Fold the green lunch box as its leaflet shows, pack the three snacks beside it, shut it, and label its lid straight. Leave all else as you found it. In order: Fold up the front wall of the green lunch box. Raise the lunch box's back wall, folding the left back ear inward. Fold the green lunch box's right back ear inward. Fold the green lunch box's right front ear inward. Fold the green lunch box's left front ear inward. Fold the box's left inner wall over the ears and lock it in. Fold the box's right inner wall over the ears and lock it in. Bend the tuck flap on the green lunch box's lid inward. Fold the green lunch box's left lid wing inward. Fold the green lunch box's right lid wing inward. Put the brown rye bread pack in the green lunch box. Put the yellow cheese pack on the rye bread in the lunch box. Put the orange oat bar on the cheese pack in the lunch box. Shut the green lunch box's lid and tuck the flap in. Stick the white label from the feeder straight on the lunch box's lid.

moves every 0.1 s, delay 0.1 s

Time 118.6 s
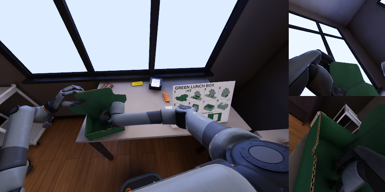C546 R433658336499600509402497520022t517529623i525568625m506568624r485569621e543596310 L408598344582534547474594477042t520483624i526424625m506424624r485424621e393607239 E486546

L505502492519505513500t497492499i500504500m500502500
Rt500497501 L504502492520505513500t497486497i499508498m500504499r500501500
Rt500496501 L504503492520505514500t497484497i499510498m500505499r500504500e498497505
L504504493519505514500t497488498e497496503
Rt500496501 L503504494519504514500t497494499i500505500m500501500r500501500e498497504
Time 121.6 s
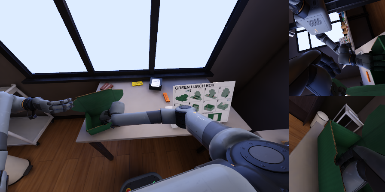C546 R433658336500600509402498520025t517526623i525567624m506568624r485569621e543596310 L392603336568535565427521565032t517478624i526429625m506429624r485429621e384592248 E486546

L495516504509503510500t500499500i500501500m500501500r500501500
Rt501499501 L497526500507502507500
L501534497
L503536495500500501500
Rt500498500 L503529497t508496500
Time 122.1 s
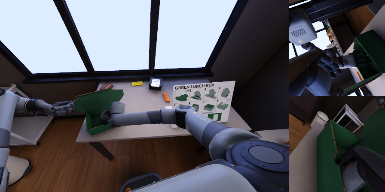C546 R433658337499600509402498520025t517526623i525568625m506568624r485569621e543596311 L389612338566533568428499570032t507479623i526430625m506430624r485430621e384592250 E486546

Lt518491501
Lt522487501
Lt508496500
Lt501501501
Rt499501500
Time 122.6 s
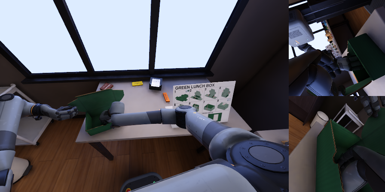C546 R433658336500600509402498520027t518524623i525568625m506568624r485569621e544596310 L390619337566534567428500570026t518474623i526430625m506430624r485430621e386594248 E486546

L501499499
L500499499
Rt499500501 L500499499
hold
hold
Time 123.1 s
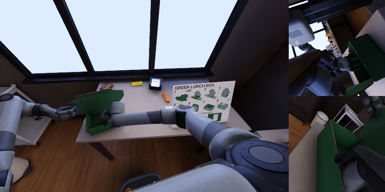C546 R433658336499600509402498520026t517525623i525568625m506568624r485569621e543596310 L390618337566534567428500570029t517476624i526430625m506430624r485430621e385595248 E486546

hold
R498498506500499500500 L498486500500495500500t499501500i500499500m500499500r500499500
R496494512t501500500 L496471500500490500500t499502500i500498500m500498500r500498500
R494495518500498500500 L496466499500489500500
R493500519500497500500 L497468499501490500500e493498481
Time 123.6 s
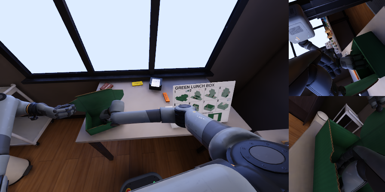C546 R432657339500600509402498519026t516525624i525568625m506568624r485569621e542594311 L389612337560535572423500564030t517477624i526430625m506430624r485429621e384595243 E486546

R495506513 L498480500501494500500
R499509505 L499494500500498500500
R500507500
hold
R501506500t501500499
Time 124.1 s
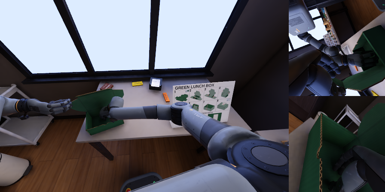C546 R430658345499600509401498516026t516526624i525568625m506568624r485569621e538592313 L388603337553535578417499556033t517478624i526429625m506429624r485428621e382595239 E486546

hold
hold
Rt501500500
L499501502
L498502503
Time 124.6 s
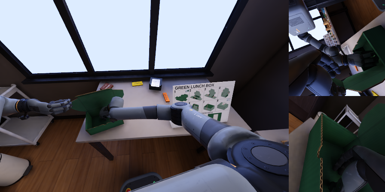C546 R430658345499600509401497516026t516525623i525568625m506568624r485569621e538592313 L388603337553534578417499556033t517478624i526428625m506429624r485428621e382595239 E486546

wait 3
R502506500t501501501
R502509500
R502512500i500499499
R502514500
R502515501
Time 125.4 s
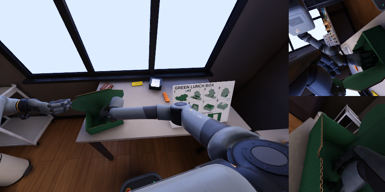C546 R430659345499600509401498516026t516526624i525568625m506568624r485569621e537593313 L387604338553534578417499557033t517478624i526428625m506429624r485428621e382595240 E486546

R502515501t502500501i500501501
R502516501i500501501
hold
Rt503500500
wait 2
L491507519
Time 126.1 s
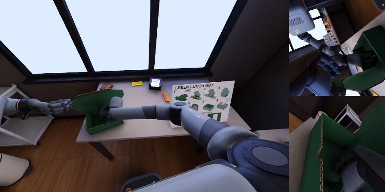C546 R429659345500600509401498516026t516525623i525567625m506568624r485569621e536592313 L387604338553534578417499556033t517478624i526428625m506429624r485428621e382595240 E486546

L486514533500499500500
Rt504501501 L491528525
R503517501 L498538507
L504533490499499500500
R502516500i500501500 L508523480499498500500
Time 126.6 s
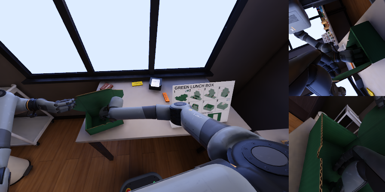C546 R429658345499600509401498516026t517525623i525568625m506568624r485569621e536592313 L384614346553534578417499556033t516478624i526428625m506428624r485428621e384593250 E486546

Ri500501500 L514516475500497500500
L519512475500496500500e504518455
R503516500 L525511480500496499500
L531511488499495499500t501497499
L534509501499492500500
